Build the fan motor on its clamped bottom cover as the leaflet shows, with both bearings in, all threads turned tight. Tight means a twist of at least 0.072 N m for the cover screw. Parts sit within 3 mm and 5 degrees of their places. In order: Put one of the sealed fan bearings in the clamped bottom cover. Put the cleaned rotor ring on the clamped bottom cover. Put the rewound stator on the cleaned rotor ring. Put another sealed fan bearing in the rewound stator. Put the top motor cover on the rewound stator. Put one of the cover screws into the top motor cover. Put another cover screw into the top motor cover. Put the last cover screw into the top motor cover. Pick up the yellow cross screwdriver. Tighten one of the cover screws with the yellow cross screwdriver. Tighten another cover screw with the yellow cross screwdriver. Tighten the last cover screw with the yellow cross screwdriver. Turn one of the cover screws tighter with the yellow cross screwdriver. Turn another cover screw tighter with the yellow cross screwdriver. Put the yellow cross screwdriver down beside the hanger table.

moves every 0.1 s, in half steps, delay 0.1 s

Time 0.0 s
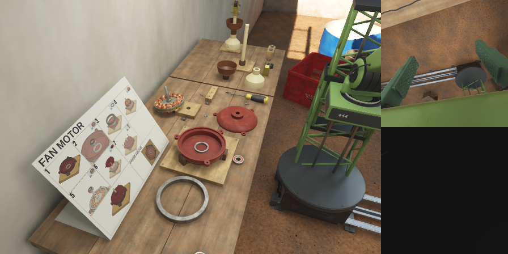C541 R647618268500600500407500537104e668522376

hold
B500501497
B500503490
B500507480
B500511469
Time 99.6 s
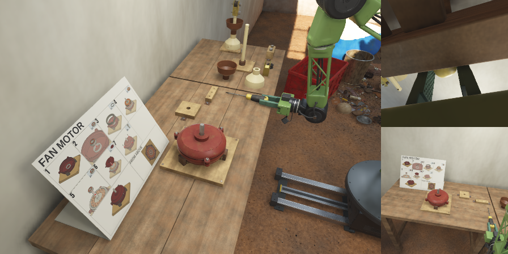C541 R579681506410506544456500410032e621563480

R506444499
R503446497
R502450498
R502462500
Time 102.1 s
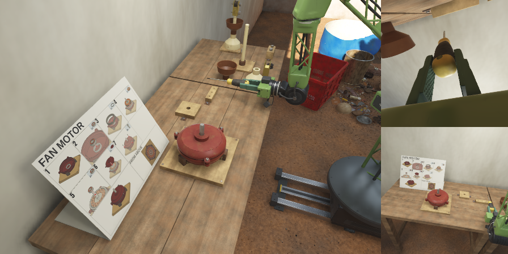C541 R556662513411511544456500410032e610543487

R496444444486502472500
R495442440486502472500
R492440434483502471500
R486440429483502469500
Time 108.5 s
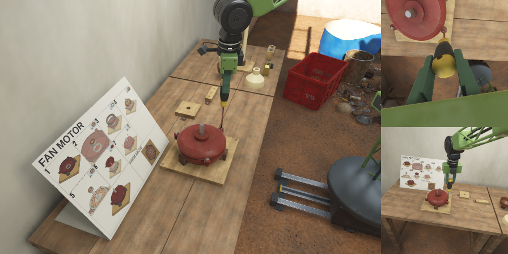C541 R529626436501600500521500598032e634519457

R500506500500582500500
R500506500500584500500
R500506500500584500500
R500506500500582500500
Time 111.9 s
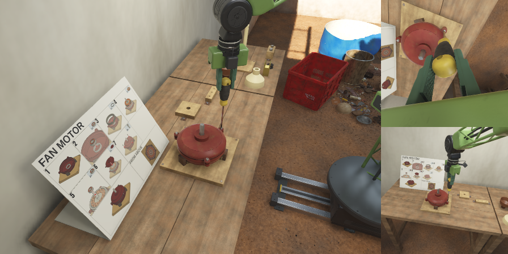C541 R529625436500600500593500536032e634519457

R500498500500418500500
R500498500500418500500
R500500500500418500500
R500500500500420500500
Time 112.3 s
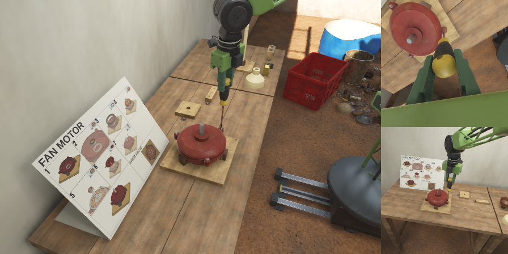C541 R529625436500600500562500579032e634519457

R500500500500420500500
R500500500500418500500
R500500500500418500500
R500500500500418500500
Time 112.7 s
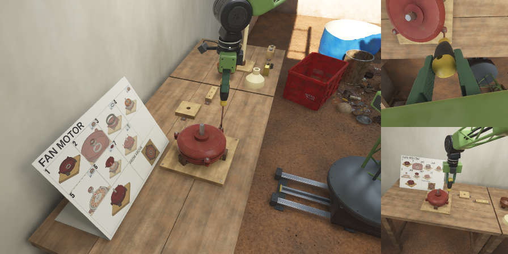C541 R529625436500600500506500600032e634519457

R500498500500418500500
R500498500500418500500
R500500500500418500500
R500500500500418500500
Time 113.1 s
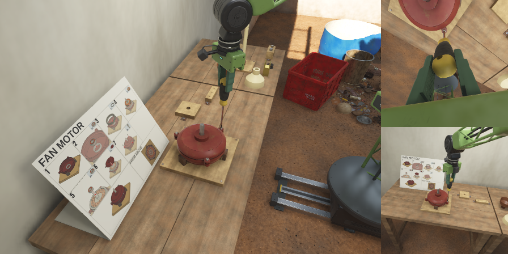C541 R529625436500600500441500581032e634518457

R500500500500418500500
R500500500500418500500
R500500500500418500500
R500500500500418500500
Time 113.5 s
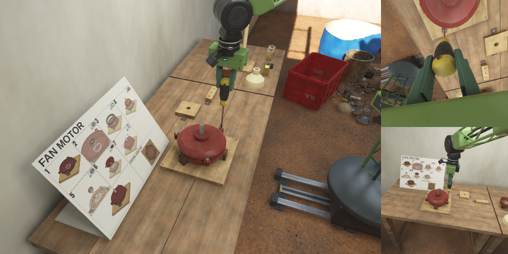C541 R529625436500600500405500532032e634518457

R500498500500418500500
R500500500500418500500
R500502500500426500500
R500508500500456500500
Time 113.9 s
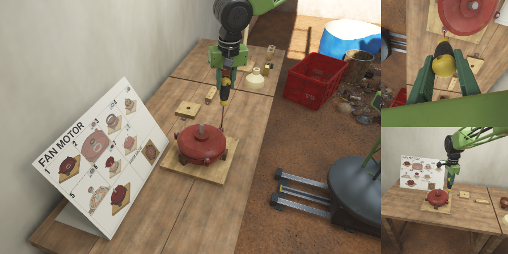C541 R529625436500600500404500473032e634519457

R500512500500492500500
R502508500500534500500
R500508500500568500500
R500508500500582500500
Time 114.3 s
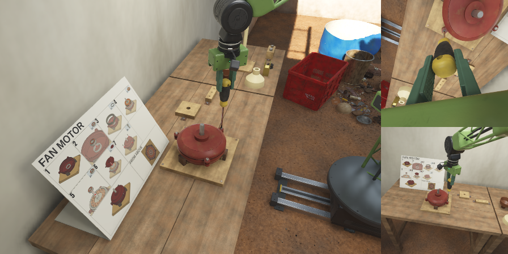C541 R529626436500600500403500477032e634519457

R500508500500584500500
R500508500500584500500
R500508498500584500500
R500508500500584500500
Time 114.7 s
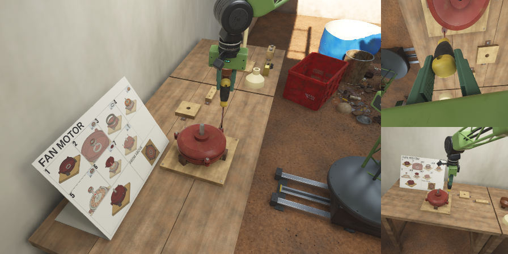C541 R529626436500600501405500530032e634519457

R500508500500584500500
R500508500500586500500
R500508500500586500500
R500508500500584500500
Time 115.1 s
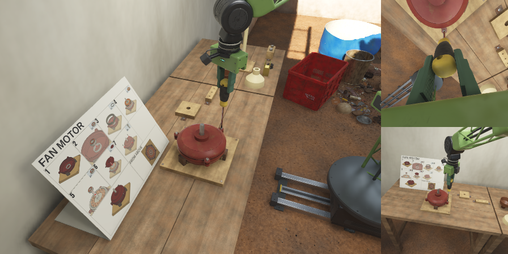C541 R529626436500600501446499584032e634519457

R498508500500584500500
R498506500500584500500
R500506500500584500500
R500506500500584500500
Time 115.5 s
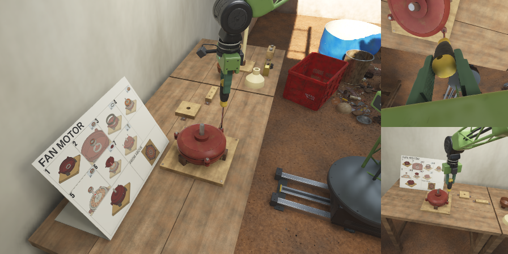C541 R529626436501600500503500600032e633519457

R500506500500586500500
R500506500500586500500
R500506500500584500500
R500506500500584500500
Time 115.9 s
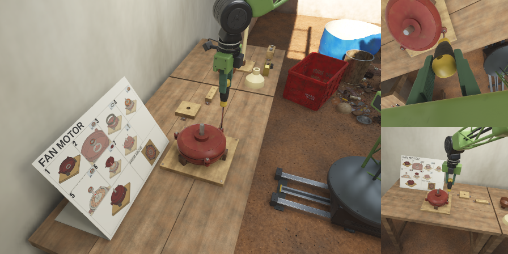C541 R529626436500600500561500579032e633519457

R500506500500584500500
R500506500500584500500
R498506500500584500500
R500506500500586500500
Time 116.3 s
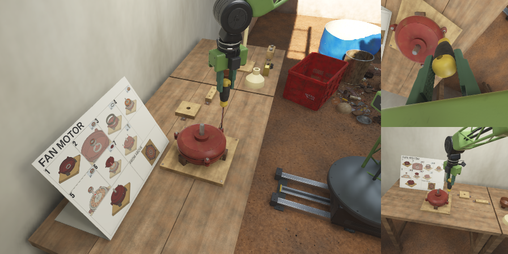C541 R529626436500600500593500538032e634519457

R500506500500586500500
R500506500500584500500
R500506500500584500500
R500506500500584500500
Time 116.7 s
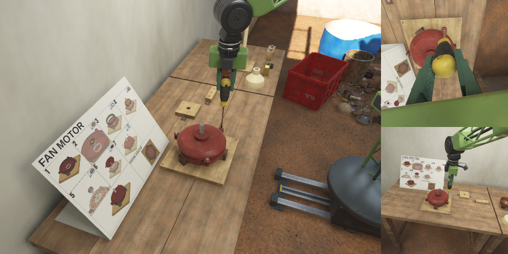C541 R529626436500600499595500470032e634519457

R500506500500584500500
R498506500500584498500
R500506500500586500500
R500506500500572500500
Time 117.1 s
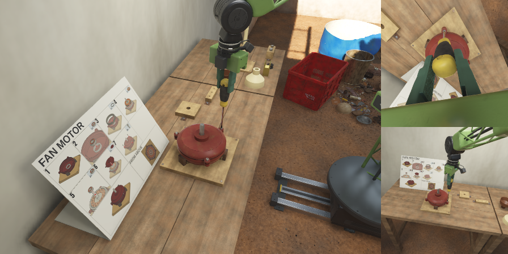C541 R529626436500600499561499420032e634519457

R500506500500540500500
hold
hold
R500500500
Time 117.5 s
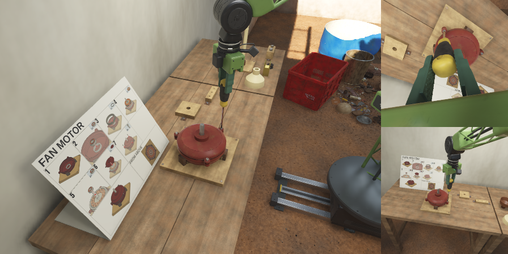C541 R529626436500600499539500408032e634519457

R500494500500496500500
R500492500500468500500
R500494500500436500500
R500500500500422500500
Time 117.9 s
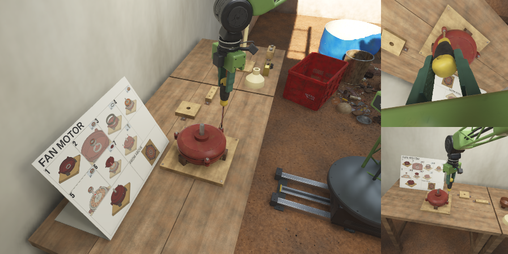C541 R529625436500600499560500420032e634518457

R500500500500418500500
R500498500500418500500
R500500500500418500500
R500500500500418500500
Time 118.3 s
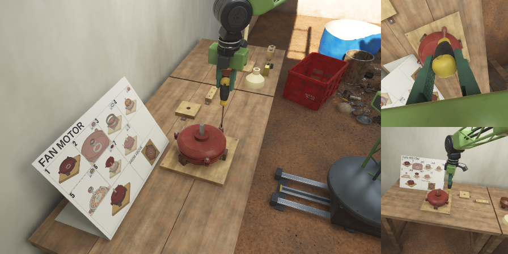C541 R529625436500600500595500469032e634518457

R500500500500418500500
R500500500500418500500
R500500500500418500500
R500500500500418500500
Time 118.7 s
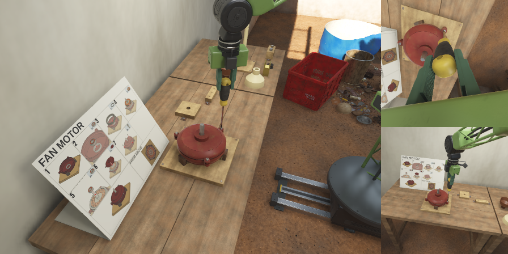C541 R529625436500600500596500529032e634519457

R500498500500418500500
R500498500500418500500
R500500500500418500500
R500500500500418500500
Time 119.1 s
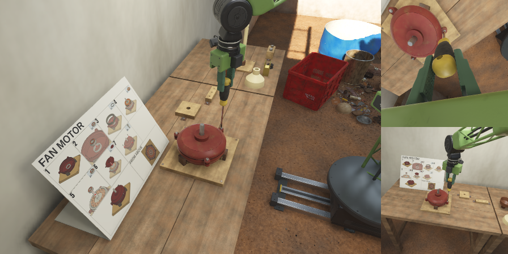C541 R529625436500600500562500579032e634519457

R500500500500420500500
R500500500500420500500
R500500500500418500500
R500500500500418500500
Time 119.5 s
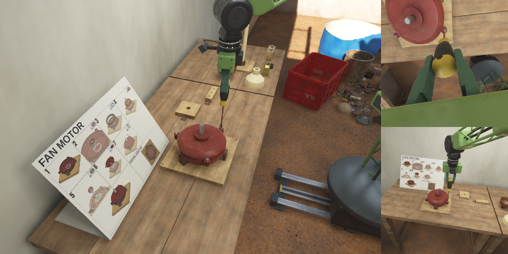C541 R529625436500600500514500599032e634519457

R500498500500418500500
R500500500500418500500
R500500500500418500500
R500500500500418500500
